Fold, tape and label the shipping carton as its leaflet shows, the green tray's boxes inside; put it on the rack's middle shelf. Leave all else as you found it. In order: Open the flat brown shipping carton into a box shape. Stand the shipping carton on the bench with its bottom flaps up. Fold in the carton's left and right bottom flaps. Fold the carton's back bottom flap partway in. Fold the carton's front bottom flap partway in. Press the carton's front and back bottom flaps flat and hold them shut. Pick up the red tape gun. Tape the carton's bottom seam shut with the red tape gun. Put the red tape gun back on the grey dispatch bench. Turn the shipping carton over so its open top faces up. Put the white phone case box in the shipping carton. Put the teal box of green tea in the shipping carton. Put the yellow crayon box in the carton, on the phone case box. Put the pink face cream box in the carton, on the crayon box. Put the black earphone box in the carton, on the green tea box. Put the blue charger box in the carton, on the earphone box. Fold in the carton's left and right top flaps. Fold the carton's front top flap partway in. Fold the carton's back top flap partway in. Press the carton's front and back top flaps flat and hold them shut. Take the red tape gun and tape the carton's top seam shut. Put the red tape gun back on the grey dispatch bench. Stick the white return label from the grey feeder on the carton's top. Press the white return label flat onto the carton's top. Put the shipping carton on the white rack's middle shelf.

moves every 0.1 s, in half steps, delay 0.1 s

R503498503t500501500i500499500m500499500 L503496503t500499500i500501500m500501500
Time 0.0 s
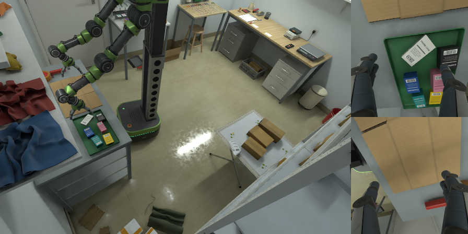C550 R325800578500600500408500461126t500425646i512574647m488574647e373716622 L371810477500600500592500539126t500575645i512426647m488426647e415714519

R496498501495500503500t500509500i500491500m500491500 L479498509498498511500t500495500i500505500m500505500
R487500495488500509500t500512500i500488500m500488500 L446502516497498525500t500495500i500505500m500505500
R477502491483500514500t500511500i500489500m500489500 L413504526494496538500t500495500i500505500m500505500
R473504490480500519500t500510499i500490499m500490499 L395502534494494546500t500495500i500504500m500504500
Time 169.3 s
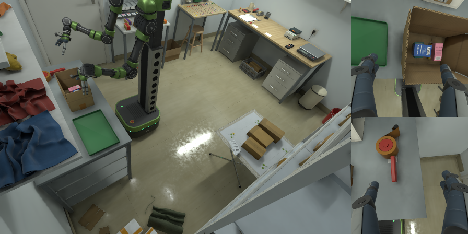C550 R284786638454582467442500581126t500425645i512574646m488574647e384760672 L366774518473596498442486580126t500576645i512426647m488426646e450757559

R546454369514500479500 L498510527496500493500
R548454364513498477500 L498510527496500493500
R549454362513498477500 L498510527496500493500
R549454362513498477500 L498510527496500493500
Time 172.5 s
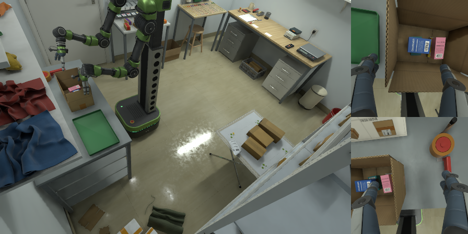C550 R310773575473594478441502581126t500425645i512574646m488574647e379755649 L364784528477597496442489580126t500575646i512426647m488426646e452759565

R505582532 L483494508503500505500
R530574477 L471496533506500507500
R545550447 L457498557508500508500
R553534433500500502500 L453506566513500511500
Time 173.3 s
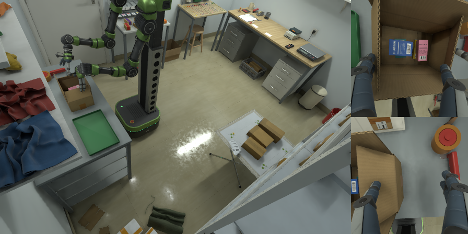C550 R316789574467591476442500581126t500428647i512574646m488574646e389760654 L353784538469595504443478579126t500575646i512423646m488421644e450759567

R516550482 L481556533486500491500i500503501m500509504
R510542490t500494498 L485558526480500486500i500503501m500509504
R507538494t500495498 L488560521476500485500i500501501m500510504
R504530499 L493560514476500483500m500510504
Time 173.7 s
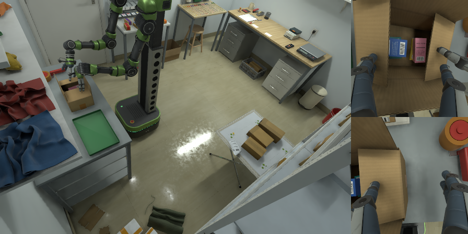C550 R319797570467591476442500581126t500425646i512574646m488574646e391760654 L349792543473596499442484580126t500575646i512426647m488422645e449759569

R502520502 L494558512476500483500i500499500m500510504
R502512502 L497542507483500487500m500510504
Rt500501500
L502512502m500510503
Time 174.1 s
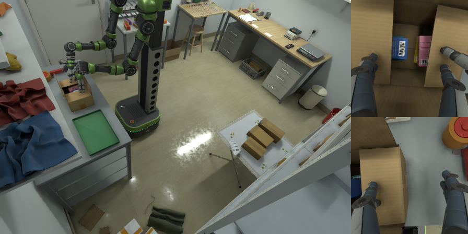C550 R319800570467591475441501581126t500422644i512574646m488574646e391760655 L348800544482597486441501581126t500575646i512426647m488424646e447759571

hold
Rt500502501
Lt500499500
hold
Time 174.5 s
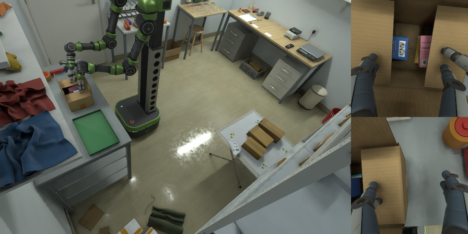C550 R319801569467591476441500581126t500423645i512574646m488574646e391760655 L348801544483597485441502581126t500576645i512426647m488427647e447759571

hold
Rt500502501
R498498500
hold
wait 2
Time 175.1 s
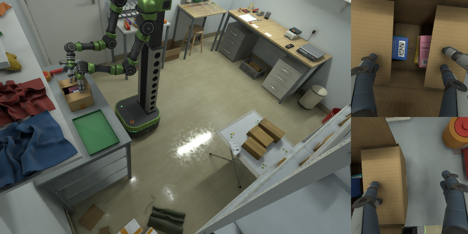C550 R319801569467591476441500581126t500425646i512574646m488574646e391760654 L348801544483597485441502581126t500575645i512426647m488427647e447759571

R502456510 Lm500507503
R502412518 Lt500499501
R503372522 Lm500506503
R498362517t500499500 Lm500506502
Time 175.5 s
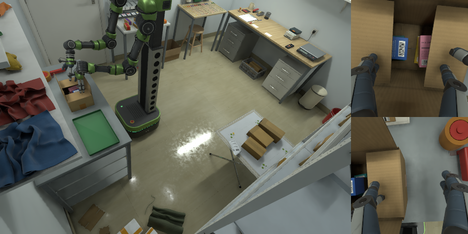C550 R319794571467591476441500581126t500426646i512574646m488574646e391760655 L348801545483597485441502581126t500575645i512426647m488427647e447759571

R482380482503500497500
R461410443505500495500
R442446406506500492500 Lm500505501
R431474384506500490500
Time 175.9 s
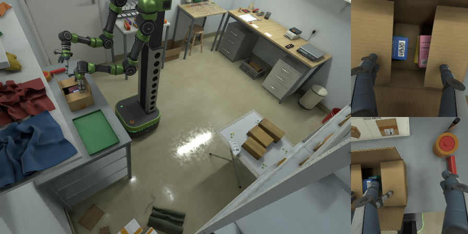C550 R315776568468592477441500581126t500424646i512574646m488574646e385757650 L348801545483597485441502581126t500575646i512426647m488427647e447759571

R427492375506500490500
R432504378506500490500 Lm500504502
R452538406505500493500 Lt500499500
R479570441503500495500
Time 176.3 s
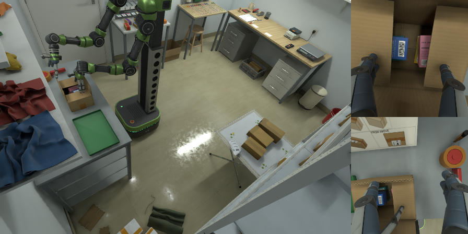C550 R304775549474595481441500581126t500424646i512574646m488574646e370746634 L348801545483597485441502581126t500575646i512426647m488427647e447759571

R513570487
R539544518 Lm500503501
R553522535
R554514539
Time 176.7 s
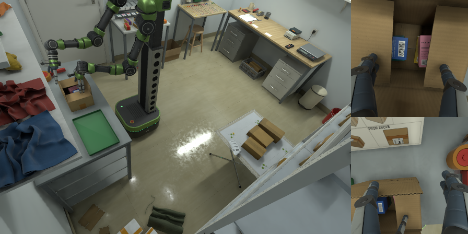C550 R305784546475595482441500581126t500424646i512574646m488574646e369743630 L348801545483597485441502581126t500575646i512426647m488427647e447759571

R551520538
R549528536 Lt500500499m500503501
R547536535t500501499
R544542533 Lm500502501
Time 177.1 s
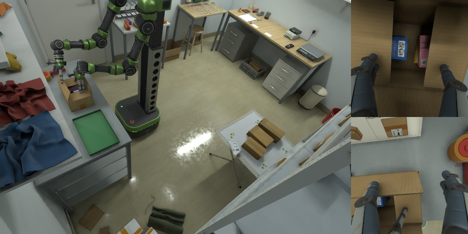C550 R313786551475595481442501582126t500424646i512574646m488574646e375749636 L348801545483597485441502581126t500575645i512426647m488427647e447759571

R539550528 Lt500500501
R532556524 Lm500502500
R525562519t500502501
R517562513 Lm500501500
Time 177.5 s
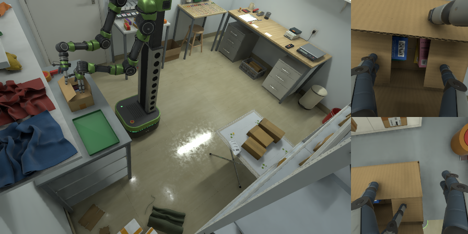C550 R318793555475595481442502582126t500424644i512574646m488574646e381753641 L348801545483597485441502581126t500575646i512426647m488427647e447759571

R512550508
R505528503t500503502
R500492498
R493462495t500503502
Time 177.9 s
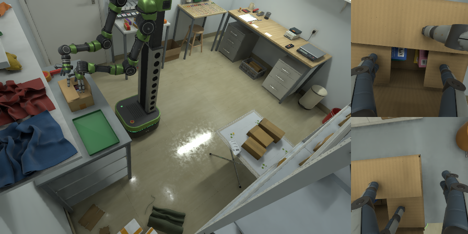C550 R320799556476595480441502581126t500424645i512574646m488574646e382755643 L348801545482597485441502581126t500575646i512426647m488427646e447759571

R483444487t500503502 Lt500501500
R478440482t500503502 Lm500501501
R480456486
R488474492t500503501
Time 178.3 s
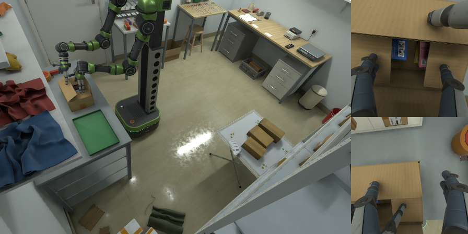C550 R317791554475595481441501581126t500425646i512574646m488574646e380753641 L348801545483597485441502581126t500575646i512426647m488427647e447759571

Lt500501499
Rt500501500
Lm500499500
Rt500499499 Lm500499500
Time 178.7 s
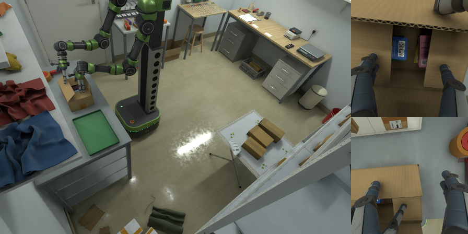C550 R316789553475595482441500581126t500427647i512574646m488574646e379752639 L348801545483597485441502581126t500575646i512426647m488427647e447759571

R498498498 L504498501
R488492492t500499499 L512460506
R476486483500502500500t500499499 L520418514
R470488476502502500500t500499500 L527382519
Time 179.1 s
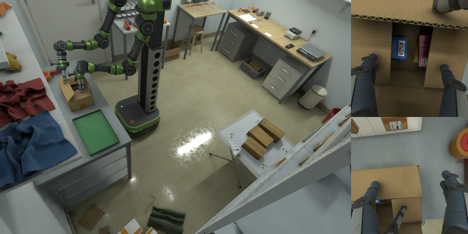C550 R315789552475595482441500581126t500426646i512574646m488574646e378751639 L349798545483597485441502581126t500576645i512426647m488426647e447759571

R469498472503502497500t500499500 L531366522498500500500t500499500
R470516468505500495500 L539372526494500508500
R469532464506500492500 L548390530487502515500
R472540465506500490500 L551430534479502523500
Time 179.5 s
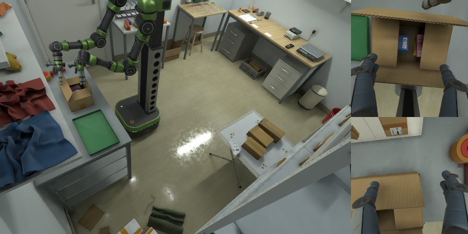C550 R310789548477596484442500581126t500425645i512574646m488574646e373747634 L353779548481597483441502581126t500575645i512426647m488426647e448759572

R476540466505500493500 L553466533474502530500
R482540473505500493500 L551492536469502536500
R487540478503500495500 L551502536468502538500
R493544485503500495500 L551508534468502540500
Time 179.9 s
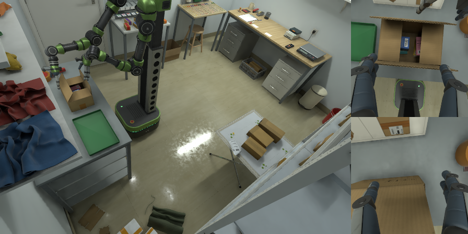C550 R306796543481597487442500581126t500425645i512574646m488574646e367740627 L361773553465589471442504581126t500575645i512426647m488426647e460763578

R498548492 L548516532468504538500
R506548501 L533550521474502530500
R514546509 L514580509481502523500
R514532509 L485576487
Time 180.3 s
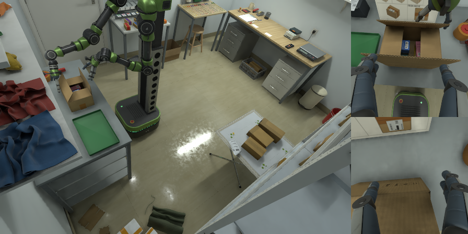C550 R305804541483598488442500581126t500425645i512574646m488574646e364735624 L367777557449575458442506581126t500575645i512426647m488426647e482764585

L459550470
L444526459
L441518458
L444524459
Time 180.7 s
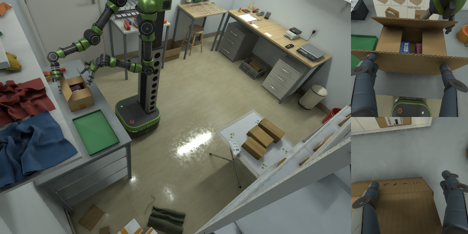C550 R307807542483598488442500582126t500425645i512574646m488574646e365737625 L361785553446572456442506581126t500575645i512423646m488426647e484764585

R503500503 L449532462i500504501
L453544465t500500501
L461554472t500499501
L469564478
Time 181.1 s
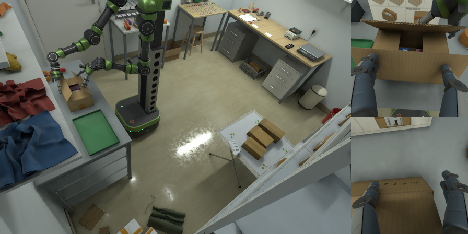C550 R306807542483598488443500582126t500425646i512574646m488574646e365737624 L353790547445572457443505582126t500577645i512427647m488426647e475764583

L478568484t500498501i500499500
Rt500499500 L486554491
L495530497t500497501
L503492503m500501500
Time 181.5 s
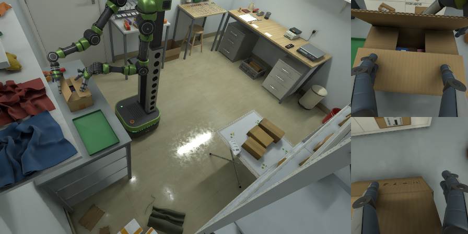C550 R306807542483598488443500582126t500424645i512574646m488574646e365737625 L349798545445572457442505581126t500576645i512426647m488425647e472764582

L512462508t500497501m500502500
Rt500501500 L522446516
L529442520
Rt500502500 L527458519t500497502m500499500
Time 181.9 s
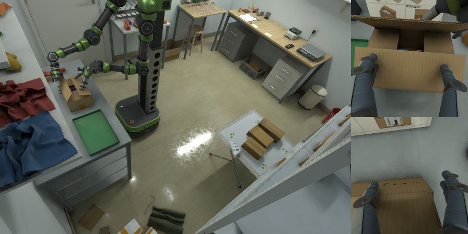C550 R306807542483598488443500582126t500424645i512574646m488574646e365737625 L350793546445572457442505581126t500576645i512426647m488427647e473764582

hold
Rt500501501 Lt500498501
hold
L502498502t500499500
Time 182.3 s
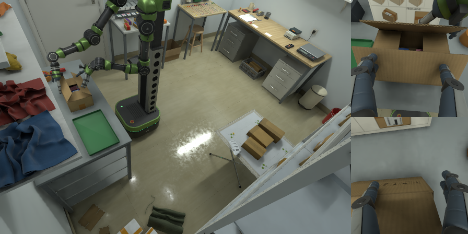C550 R306807542483598488443500582126t500425645i512574646m488574646e365737625 L353789548446572457442505581126t500574646i512426647m488426647e475764583

hold
Lt500500499
hold
Rt500501500 Lt500501500
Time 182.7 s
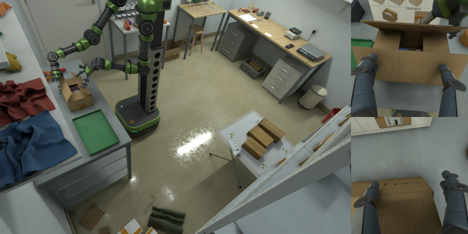C550 R306807542483598488442500582126t500425646i512574646m488574646e365737625 L353789548446572456442506581126t500574646i512426647m488426647e475764583

L501498504
hold
hold
hold
hold
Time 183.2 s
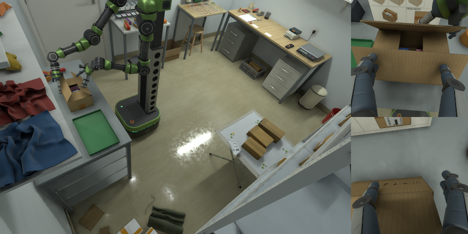C550 R306807542483598488443500582126t500425645i512574646m488574646e365737625 L353789548446572456442506581126t500575646i512426647m488426647e475764583

R478486511t500509500i500491500m500491500 L496490501492508512500t500501499
R453474521500498502500t500512500i500488500m500488500 L492482500485516526500
R435470541497498505500t500512500i500489500m500489500 L488476501479522535500
R433474558494500508500t500511500i500489500m500489500 L485472499476524540500
R437482574492500512500t500511500i500489500m500489500 L486472501477526542500
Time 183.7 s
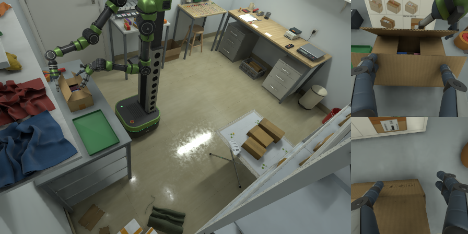C550 R301804544482598488442500581109t500436646i512563647m488562647e362735625 L352787548436564456447505585126t500575645i512426647m488426647e478764584

R439486583491500514500t500511500i500489500m500489500 L485470499477526542500m500501500
R442488587491500514500t500511500i500489500m500489500 L485470497477526542500
R444490588489500515500t500511500i500489500m500489500 L483472498477526542500
R444492590489500515500t500511500i500489500m500488500 L481476496482532537500
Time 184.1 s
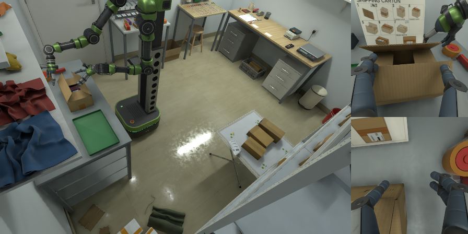C550 R291802556476596483442500581083t500449646i512550647m488549647e362740633 L349782548419543460458505591126t500575645i512426647m488426647e482764586

R447494594489500517500t500511500i500489500m500488500 L476480495484538530500
R456500596487500517500t500501500i500499500m500499500 L472484494490546521500
R468508597488500519500t500510498i500492499m500492499 L470490492494550512500
R483518600486500520500t500504500i500497500m500496500 L469494491499552504500
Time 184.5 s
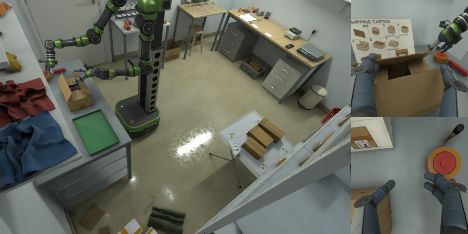C550 R282801570468592477442500581060t500461646i512539647m488537647e363746643 L345779547407524474475507597126t500576645i512426647m488426647e478764585

R494524600484500522500t500505500i500495500 L469496491500554502500
R500528602484500522500t500509499i500493499m500493499 L469498491500554500500
R503530604483500524500t500520495i500484497m500485497 L471508490500550500500
R504532608483500524500t500499500i500499500m500501500 L484544493500530500500
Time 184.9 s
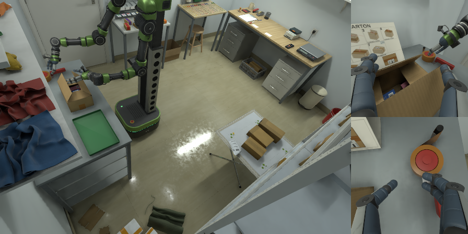C550 R280804585459586470442500581049t500467645i512534647m488533647e371753654 L339778547402522501503508600126t500576645i512426647m488426647e466763576

R506532609483500524500i500504501m500505501 L499586496500506500500
R506532607483500524500 L513622501500488500500
R506528599485500524500t500495501 L517634502500480498500
R504520571489500517500 L515608503502482498500
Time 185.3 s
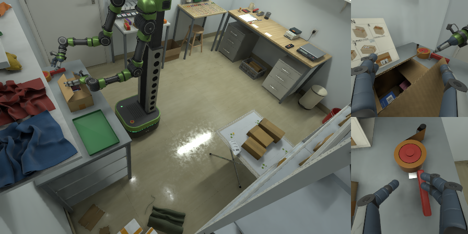C550 R280809602448577462441500581047t500468645i512532646m488532646e381759663 L337788546403521511513508599126t500576645i512426647m488426647e459762572

R503512540494500510500 L511570502
hold
R501502504 L506522501
Lm500499500
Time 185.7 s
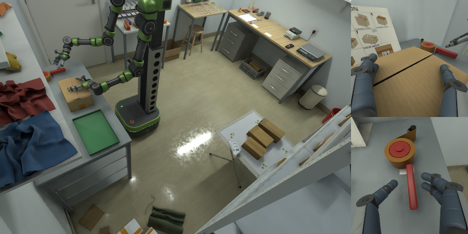C550 R280811611443571458441500581049t500466646i512533647m488532647e385760667 L339799546402521505506508599126t500575645i512426647m488427647e460762573

Lt500500501
hold
hold
R502498498 Lm500498499
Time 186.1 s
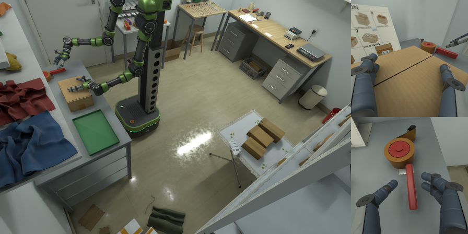C550 R280812611443571459441500581049t500466646i512533647m488532647e385760667 L339800546402521504506507600126t500575646i512426647m488427647e460762573

hold
Lt500500499
Lm500497499
R502500500
Lt500499500
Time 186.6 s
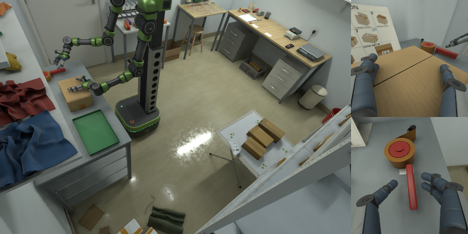C550 R280812611443571459441500581049t500466646i512533647m488532647e385760667 L339800546402521505506507600126t500575645i512426647m488427647e460762573

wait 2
R492520494500498500500t500502500i500498500m500498500 Lm500497498
R483542487500496500500t500508498i500494499m500494499
R476562483500494500500t500503500i500498500m500498500
R474568483500494500500t500499500
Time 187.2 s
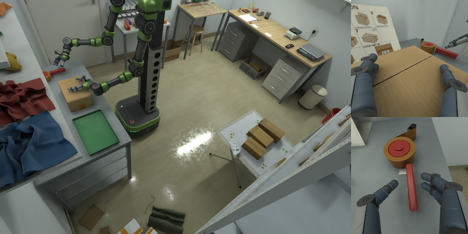C550 R279814610443571458441500581045t500469645i512531646m488531646e384760666 L339800546402521504506507600126t500575645i512426647m488426647e460762573

R481562488500494500500t500497501
R490552494
R497534497 Lt500500501
hold
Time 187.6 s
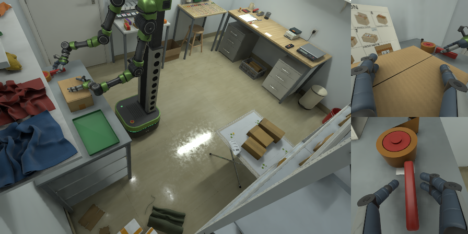C550 R276824608444571456438500579045t500468646i512530646m488530646e375757664 L339800546402521505506507600126t500575645i512426647m488426646e460762573

hold
Rt500504500i500496500m500496500
Rt500505500i500495500m500495500 Lt500500499m500496499
Rt500505500
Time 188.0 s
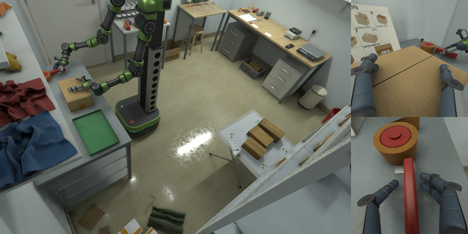C550 R276827608444571456438500578044t500469646i512529646m488529646e374756664 L339800546402521505506507600126t500575646i512426647m488426646e460762572

Rt500505500i500495500m500495500
Rt500505500i500495500m500495500
Rt500505500i500495500m500495500
Rt500505500i500495500m500495500 Lt500501500
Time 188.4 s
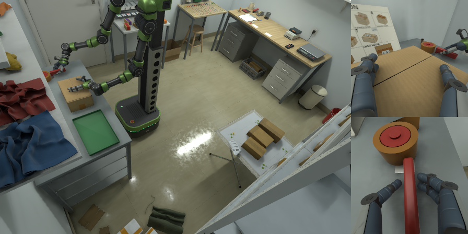C550 R276827608445571456438500578031t500475646i512523646m488523646e374756664 L339800546402521505506507600126t500575645i512426647m488426647e460762573

Rt500505500i500495500m500495500
Rt500505500i500495500m500495500
Rt500505500i500495500m500495500
Rt500501500i500499500m500499500
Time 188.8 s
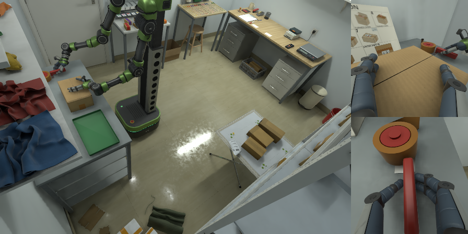C550 R276827608445571456438500578020t500481646i512518647m488518647e374756664 L339800546402521504506507600126t500575646i512426647m488426647e460762573

Rt500507497i500495498m500495498
Rt500513494i500490496m500491496
Rt500516493i500487495m500488495
hold
Rm500487496
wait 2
R504474501490500512500
R507450503481500525500 Lm500496498
